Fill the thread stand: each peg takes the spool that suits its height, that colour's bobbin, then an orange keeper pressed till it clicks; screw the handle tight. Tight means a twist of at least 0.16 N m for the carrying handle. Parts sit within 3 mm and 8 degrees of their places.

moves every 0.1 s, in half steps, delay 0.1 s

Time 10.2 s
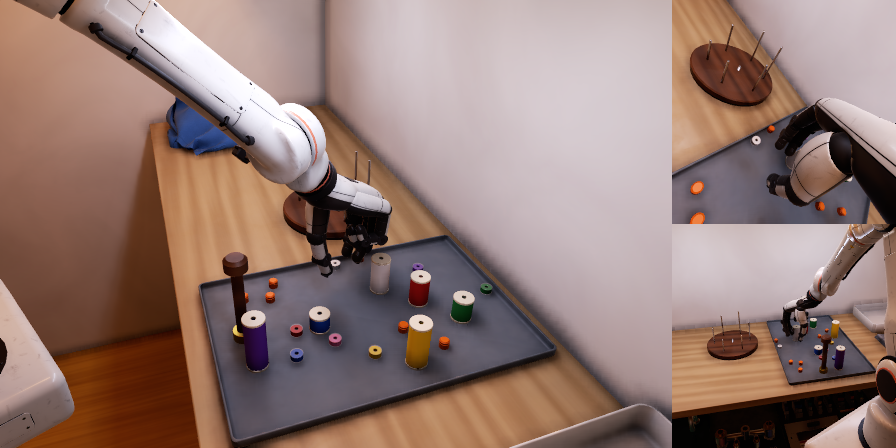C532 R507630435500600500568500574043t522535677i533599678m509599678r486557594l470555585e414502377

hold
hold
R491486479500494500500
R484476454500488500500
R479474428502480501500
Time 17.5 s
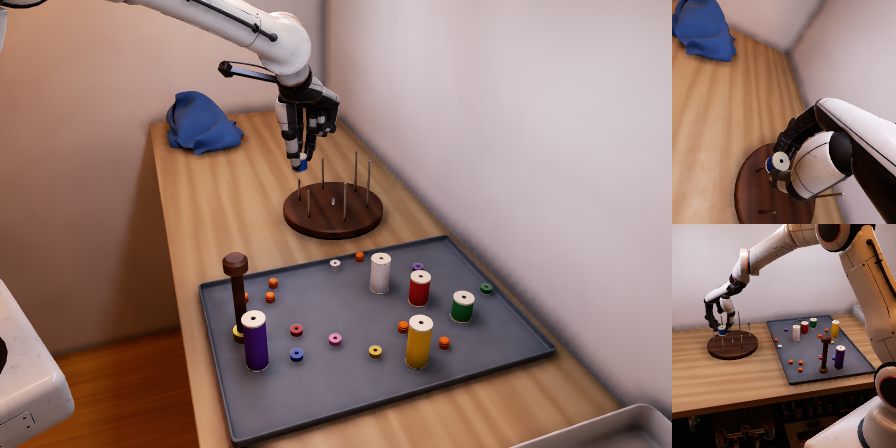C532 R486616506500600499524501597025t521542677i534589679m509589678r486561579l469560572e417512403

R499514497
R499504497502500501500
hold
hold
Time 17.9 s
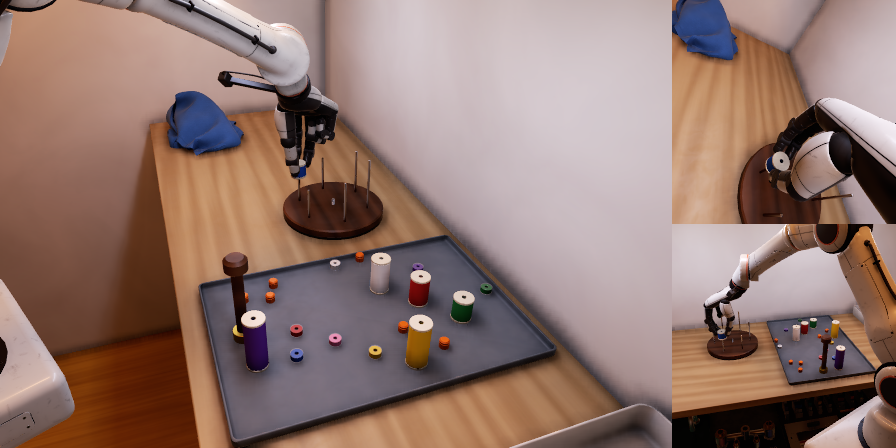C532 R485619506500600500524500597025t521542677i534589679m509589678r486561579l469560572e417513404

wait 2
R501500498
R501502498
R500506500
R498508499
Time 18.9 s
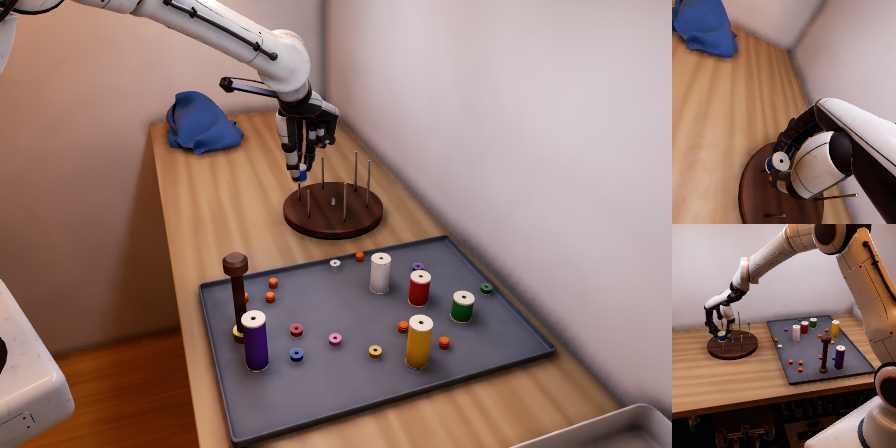C532 R486622506500600500524500597025t521542677i534589679m509589678r486561579l469560572e418514405

hold
hold
R499520497
R499542497
R499550497
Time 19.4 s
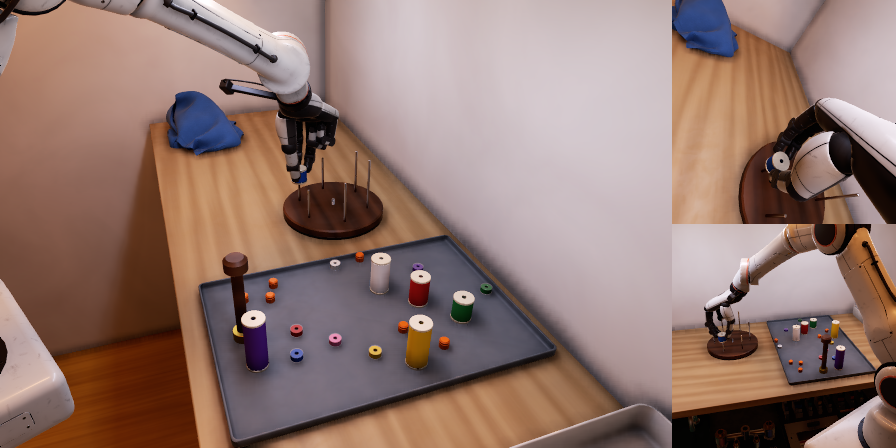C532 R486624506500600500524500597025t521542677i534589679m509589678r486561579l469560572e419514405

R499542497
R499532497
R499516497
hold
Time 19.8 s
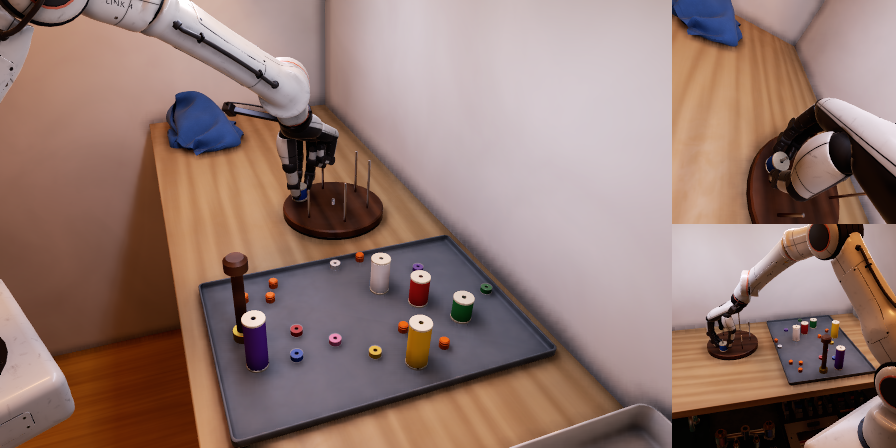C532 R486634506500600500524500597025t521542677i534589679m509589678r486561579l469560572e421518408

R499500497
hold
hold
Rt500510497i499494498m500497499
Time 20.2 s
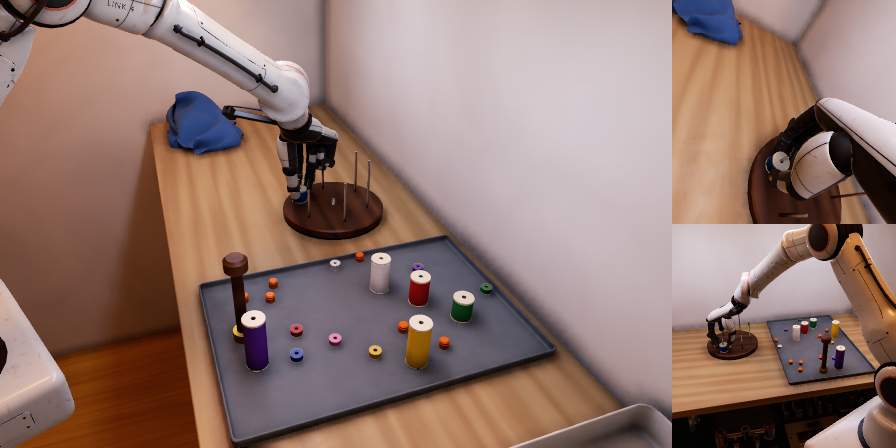C532 R486635506500600500524500597025t521542677i534589679m509589678r486561579l469560572e421518408

Rt500503499i500498499m500499499
Rt500499500i500501500m500501500
R498496499t500499500i500501500m500501500
Rt500498500i500502500m500502500
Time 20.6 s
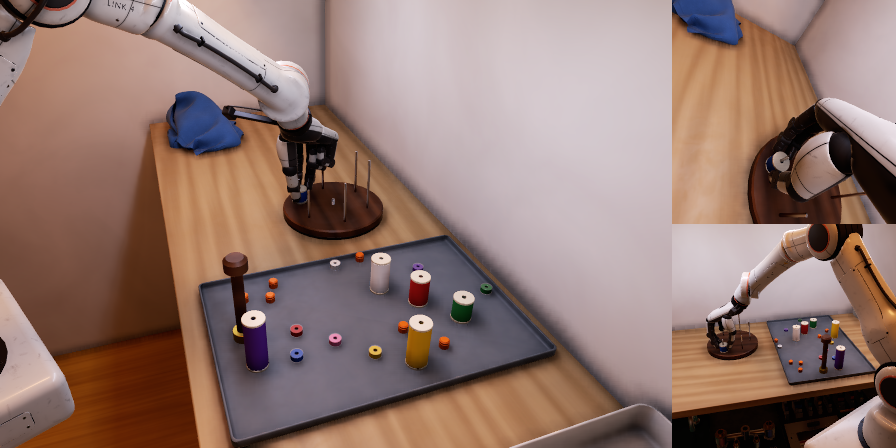C532 R486635506500600500524500597027t521541677i534590678m509590678r486561579l469560572e421518408

Rt500498500i500502500m500503500
R501498498t500495500i500507500m500506500r500499502l500499502
hold
Rt501498500i500504500r500497508l501497507
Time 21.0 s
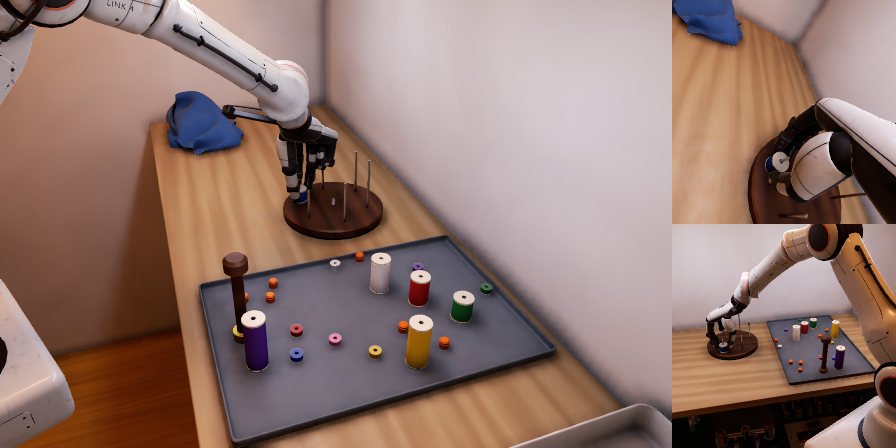C532 R486634506500600500524500597034t521539677i534593679m509593678r486561580l468560572e421518408

Rr500498506l502496506
R499494497l501498507
R499474497i499499499r500498505l500500504
R501448494l500501504
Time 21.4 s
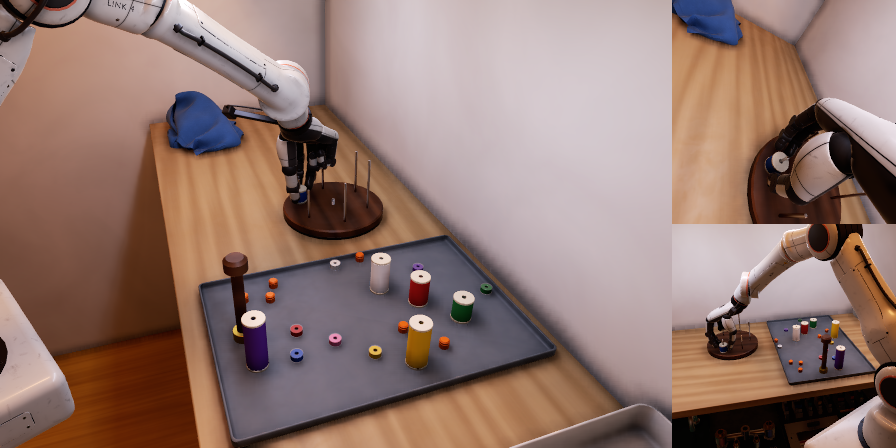C532 R486634506500600500524500597039t522536677i534597679m509597678r486558587l469555580e421518408

R509426480r500499504
R520418461r500500503l501500502
R536430437r500501502l501499501
R546452418499502502500r500501502l501499501
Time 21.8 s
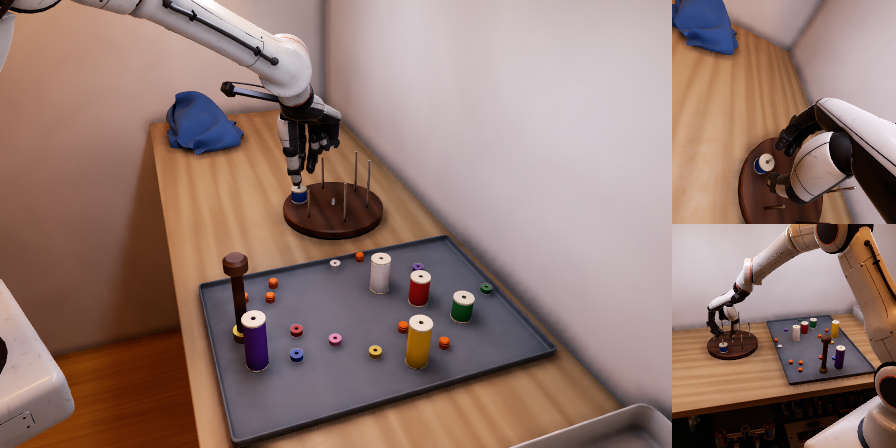C532 R488620502501600501524499597039t522536677i533596678m509597678r486556592l469556584e418512402

R551470410
R552478405499502502500
R553484403499504502500
R553488403
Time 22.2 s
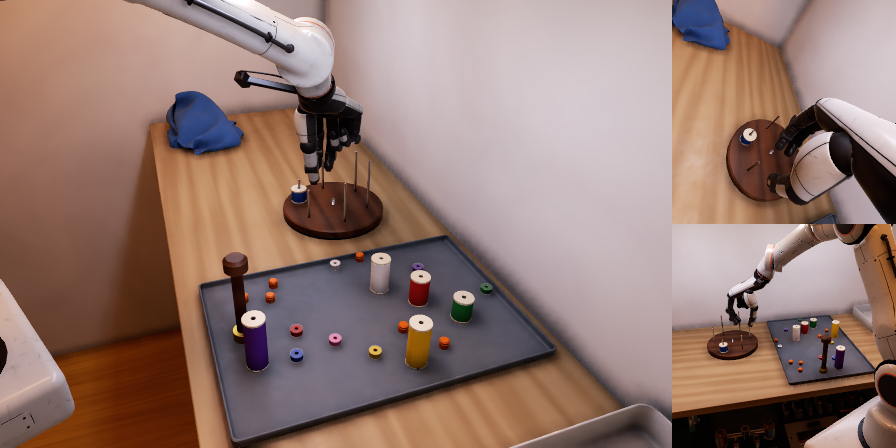C532 R498612484501600501525499597039t522536677i533597678m509597678r486557594l470555585e418508393

R553492403497504501500
R554496404497504501500
R554498404497504501500
R552502405
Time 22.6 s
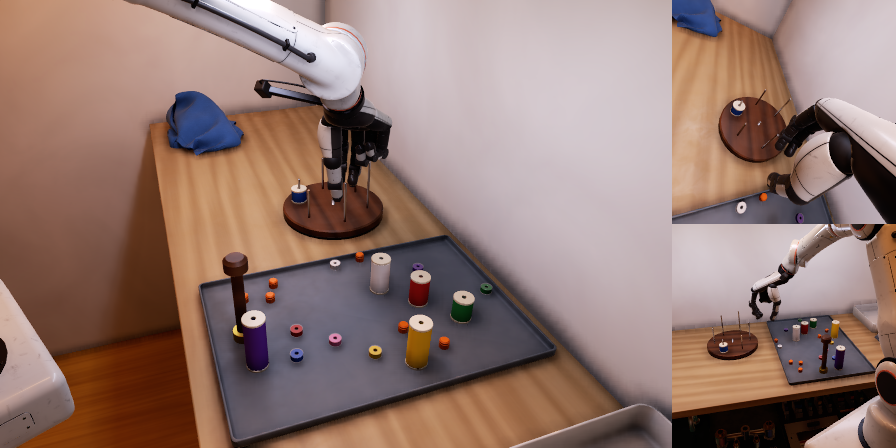C532 R510610463500600501528499596039t522536677i533597678m509597678r486557594l470555585e421507385

R552510405500504500500
R551520407
R541534424497502501500
R530544443
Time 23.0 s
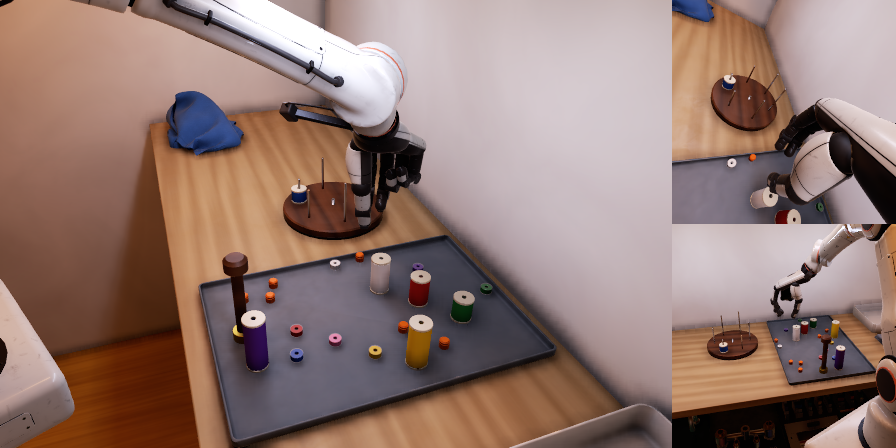C532 R521613443500600501530499595039t522536677i533597678m509597678r486557594l470555585e426508379

R515542469
R503530490
R498516499
hold
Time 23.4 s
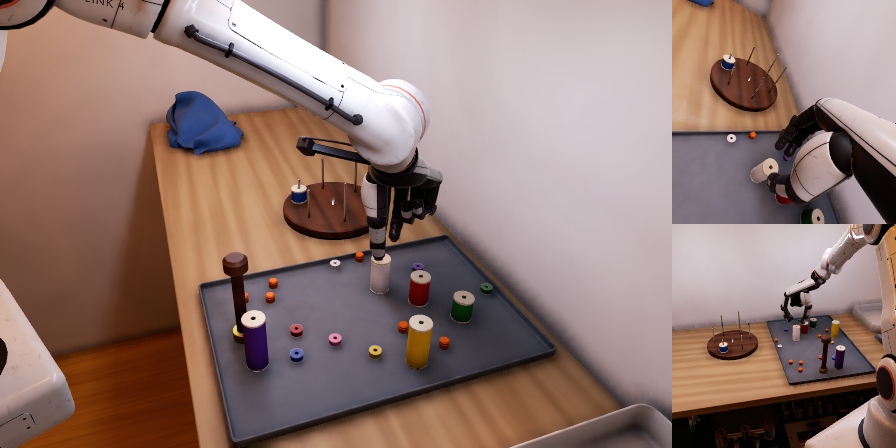C532 R526621435500600500531500595039t522536677i533597678m509597678r486557594l470555585e431511378

hold
hold
R497516498
R497534498
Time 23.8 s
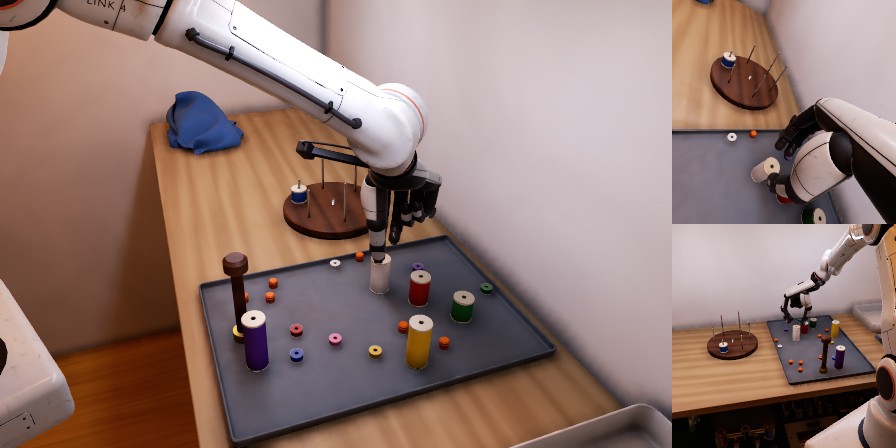C532 R526622435500600500531500595039t522536677i533597678m509597678r486557594l470555585e431512378

R497544498
R497540498
R497522498
R498506499
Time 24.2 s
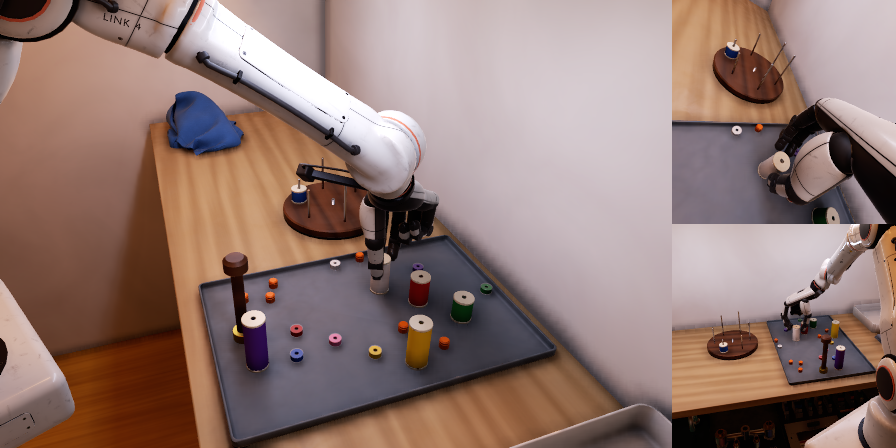C532 R525631435500600500531500595039t522536677i533597678m509597678r486557594l470555585e434514379

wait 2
Rt500505500i500497500m500495500
hold
Rt500505500i500497500m500495500
Rt500505500i500497500m500495500
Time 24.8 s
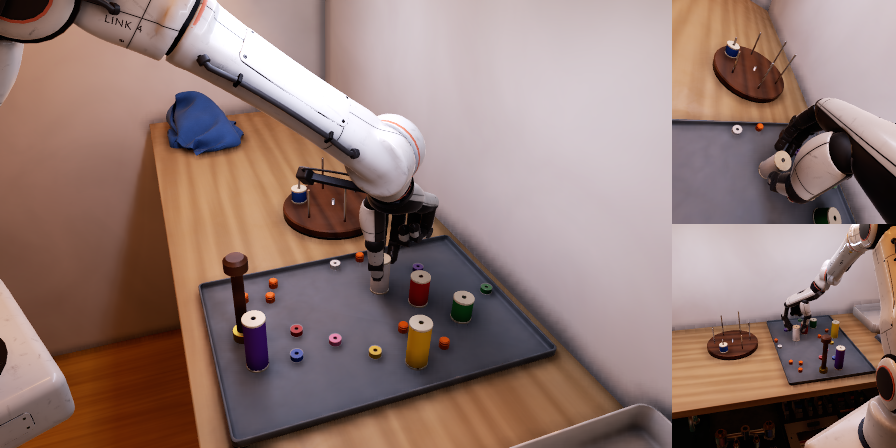C532 R525632435500600500531500595033t522540677i533594678m509593678r486557594l470555585e435514379

Ri500497500m500495500
Rt499499500i500497501m499500500
Rt499502499i500501500m500499499
Rt500507498i500499499m500497498r500500499l500500499
Rt501512497i500498498m500495498r500500496l501500496
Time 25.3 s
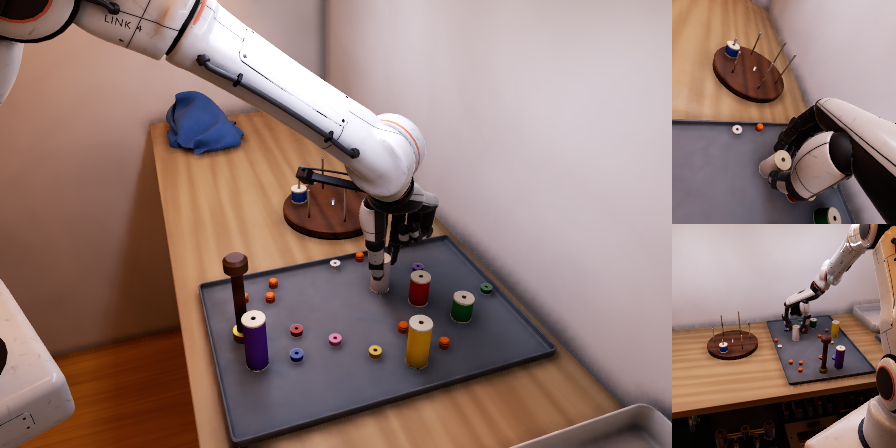C532 R525632435500600500531500595029t521541677i533592678m509591678r486557594l470555585e435514379

Rt501510498i500497499
Rr500500496l501501496
Rr500500496l501501496
Ri499496499m500495498r500500496
